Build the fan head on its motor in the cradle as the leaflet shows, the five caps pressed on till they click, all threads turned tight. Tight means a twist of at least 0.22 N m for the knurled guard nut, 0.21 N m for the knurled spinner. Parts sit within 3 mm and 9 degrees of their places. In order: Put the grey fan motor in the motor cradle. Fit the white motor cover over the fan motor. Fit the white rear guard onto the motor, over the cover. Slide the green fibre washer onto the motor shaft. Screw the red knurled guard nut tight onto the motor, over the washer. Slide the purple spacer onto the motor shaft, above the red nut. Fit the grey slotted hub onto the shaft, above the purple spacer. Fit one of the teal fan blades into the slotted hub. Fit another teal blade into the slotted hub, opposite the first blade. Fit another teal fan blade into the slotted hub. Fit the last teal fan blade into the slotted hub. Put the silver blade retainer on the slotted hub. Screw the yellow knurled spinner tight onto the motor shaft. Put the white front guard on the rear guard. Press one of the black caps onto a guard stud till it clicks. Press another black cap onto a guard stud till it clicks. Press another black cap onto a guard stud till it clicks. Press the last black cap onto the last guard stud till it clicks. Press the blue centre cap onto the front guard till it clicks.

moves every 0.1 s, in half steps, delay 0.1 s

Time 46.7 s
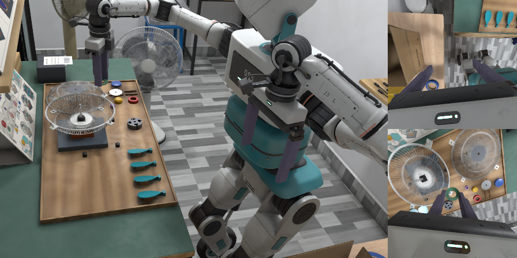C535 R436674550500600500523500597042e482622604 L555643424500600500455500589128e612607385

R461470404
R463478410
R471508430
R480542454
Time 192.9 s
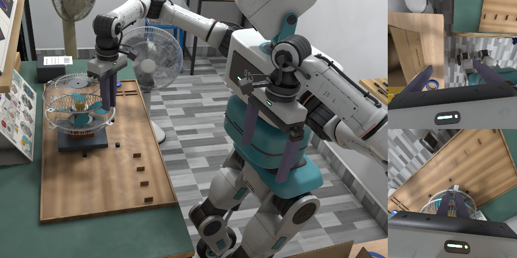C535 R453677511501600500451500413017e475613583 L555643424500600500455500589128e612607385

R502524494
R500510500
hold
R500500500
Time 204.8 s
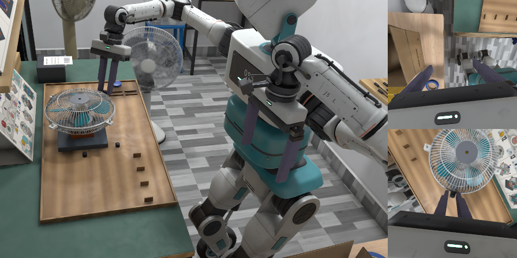C535 R441684552489595470406500535024e501627627 L555643424500600500455500589128e612607385

R495446523497492501500
R481458526493482503500
R456494524489470502500
R434530522485460502500
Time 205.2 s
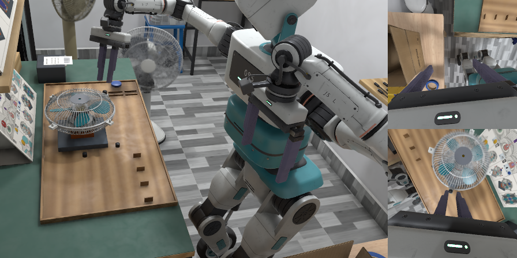C535 R438674557491593465403500526024e501627627 L555643424500600500455500589128e612607385

R424546518485454502500
R427548518482452503500
R439550511485458502500
R447554504487464501500
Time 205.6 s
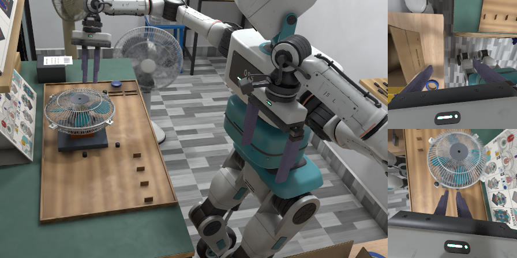C535 R423684561505588452400501492024e489627615 L555643424500600500455500589128e612607385

R463560491490470501500
R488574471493480500500
R504576460497490501500
R508560465
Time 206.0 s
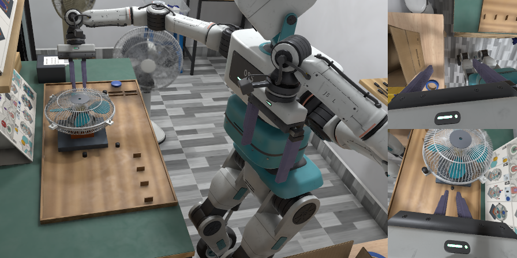C535 R418698557516584448404501473024e481634603 L555643424500600500455500589128e612607385

R506538475e497504498
R503518488
R500506496
hold
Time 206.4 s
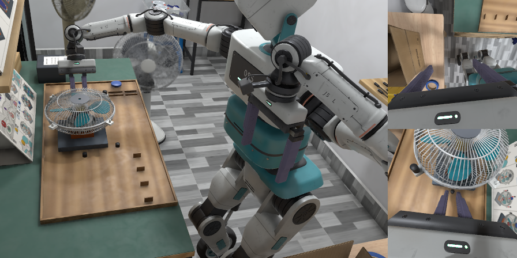C535 R419705552515584448404500472024e481634603 L555643424500600500455500589128e612607385

hold
hold
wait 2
R504518490
R506534480
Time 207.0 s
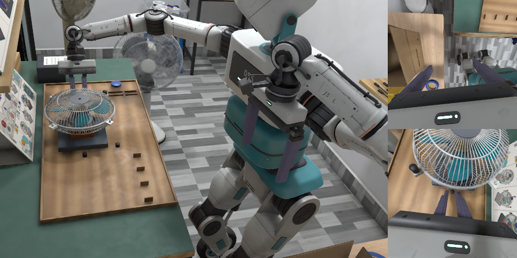C535 R419706552515584448404500472024e481635603 L555643424500600500455500589128e612607385

R505534477
R504524483
R503514492
R502508497
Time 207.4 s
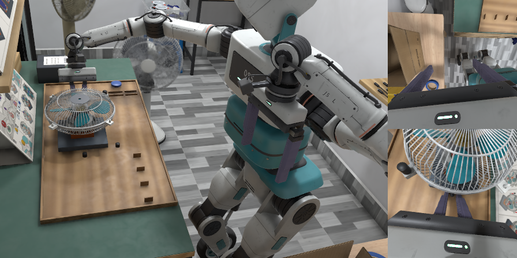C535 R420712548515584448404500472024e480637602 L555643424500600500455500589128e612607385

hold
hold
R500498500500500500475
hold
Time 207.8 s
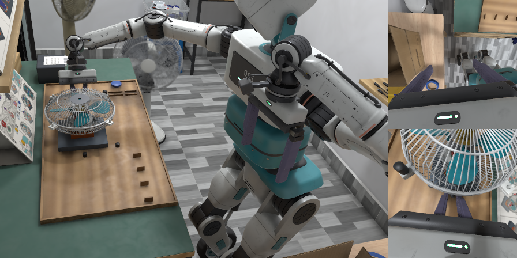C535 R420713548515584448404500472024e480637602 L555643424500600500455500589128e612607385

R500500500
hold
hold
hold
R496478514
